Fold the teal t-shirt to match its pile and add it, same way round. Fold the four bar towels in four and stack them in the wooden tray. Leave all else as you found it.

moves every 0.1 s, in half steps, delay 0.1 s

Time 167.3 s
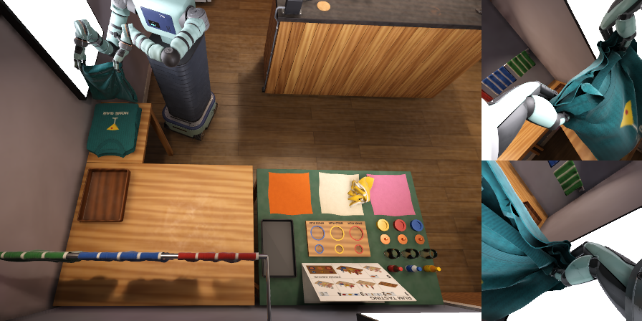C568 R298793499475595479481474405000t522536603i516552606m503545604e316822563 L348793500473594481527526593004t509466603i518451605m502449605e427755488

hold
R503508500503500500500 L503510500503500500500
R503522500 L503522500
R500532500506500499500 L503532500506500499500
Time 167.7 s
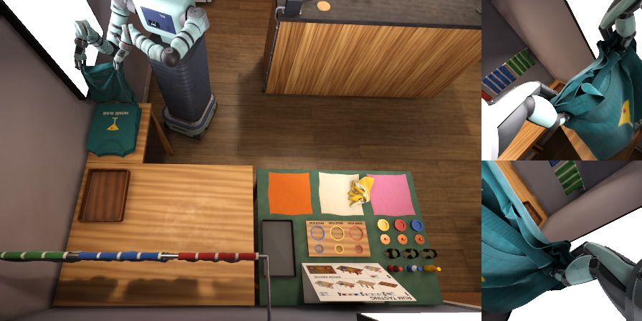C568 R298795499475595480481475405000t522536603i516552606m503545604e316822563 L348795500473595483527525593004t509466603i518451605m502449605e427755488

R501534498507500500500 L503536500508500499500
R501526491506500499500 L503528492506500499500
R500516483504500498500t494521490i501480492m500495497 L503516482503500500500
R501510471503500500500t493516493i501484494m500497498 L502510470503500500500
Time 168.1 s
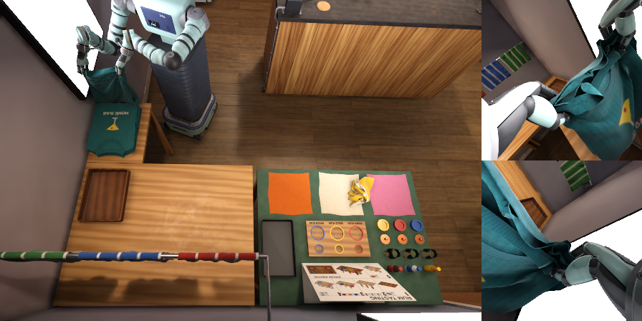C568 R298802498476596484481480404000t522536603i517552606m503545604e316824567 L348802499474596487527520594004t509466603i518451605m502449605e428761487

R500506458503500500500t492513495i498486495m500498499 L500506458503500500500
R499504450503500500500t491517493i495484494m501496498 L501506450503500500500i498520491
R498504447t493520491i498481493m501495498 L501504447503500500500
R499506450500500500500t494523489i499479492m501494497 L499506450
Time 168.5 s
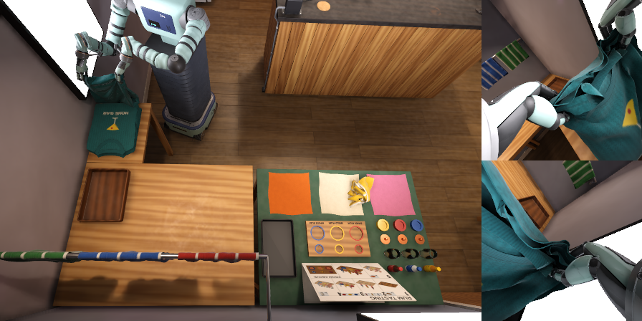C568 R298804488476596487481482403001t522535604i517552606m503546604e315822564 L347804489475596489527518595004t509466603i519452605m502449605e433764486

R499506453t495526486i499478490m500493496 L500508456
R500506458500500500500t495529484i497476488m500492495 L502508460
R499508460i495477489 L502510460500500500500
R497512459 L502512460
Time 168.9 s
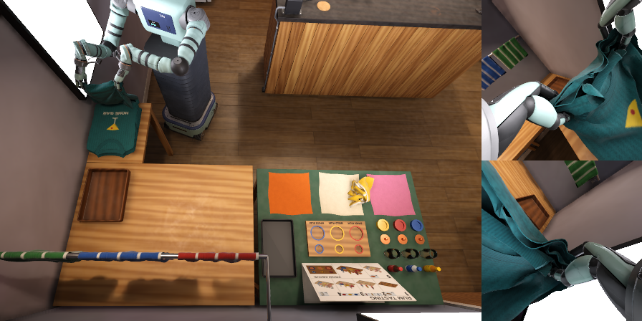C568 R298806478477596488481483403000t523535604i519551606m503545604e314818559 L347806478475596489527517595004t509467603i519452605m502449605e436767485

R497514459 L501514461
R497514459i498476488 L499514460
R499514460 L498514462
R502510470 L502510470
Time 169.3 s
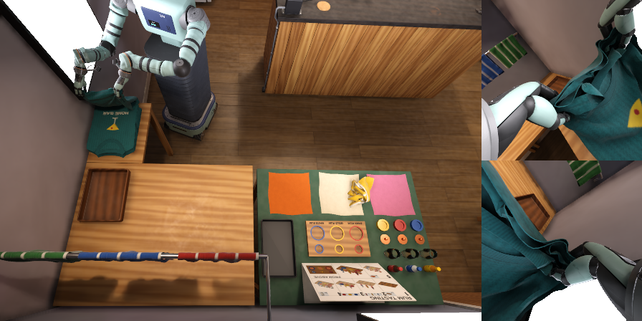C568 R297810468477597488481484403000t523535604i518551606m503545604e313815556 L347810469476596490527517595004t509467603i519452605m502449605e438770485

R502506480 L504506481
L503500492
hold
L502496501
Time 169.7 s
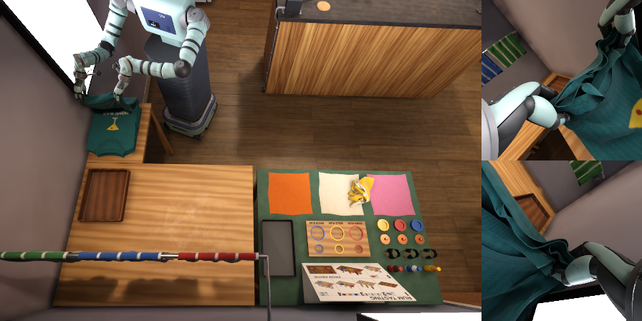C568 R297812464477596488481483403000t523535604i518551606m503545604e313813554 L347812465476596490527517595004t509467603i519452605m502449605e439771485

hold
R502498501
hold
hold
hold
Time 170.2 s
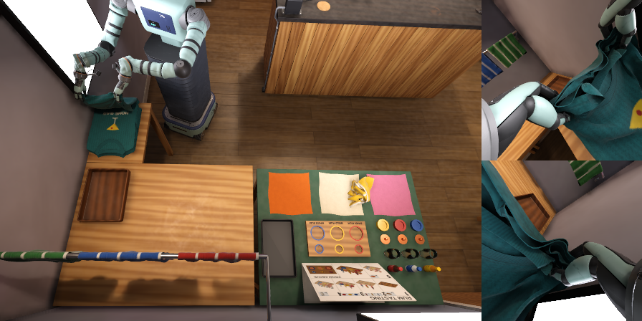C568 R297812464477596488481483403000t523535604i518551606m503545604e313813554 L347812465475596490527517595004t509467603i519452605m502449605e439771485

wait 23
R503502492 L502502494
R503508482 L502510484
R501516474 L501518474
R502522467 L502524467
